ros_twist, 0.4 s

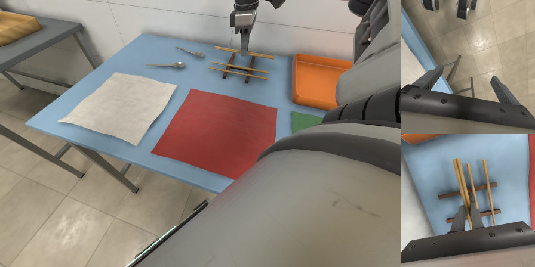R 441 -496 68, -14 -10 -98, -55 84 -1, 14. L 411 219 135, 0 0 -100, 0 100 0, 110. Base. Head -37 54. Camera 98 -44 337, 46 -35 -81, -60 -80 0

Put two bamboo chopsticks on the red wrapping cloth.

right_twist: {linear: {x: -0.099, y: 0.144, z: 0.004}, angular: {x: 0.00, y: 0.00, z: 0.00}}
right_gripper: {position: 0.009}
left_twist: {linear: {x: 0.000, y: 0.000, z: 0.000}, angular: {x: 0.00, y: 0.00, z: 0.00}}
left_gripper: {position: 0.110}
cmd_vel: {linear: {x: 0.000, y: 0.000}, angular: {z: 0.000}}
head: {pan: 0.00, tilt: 0.00}
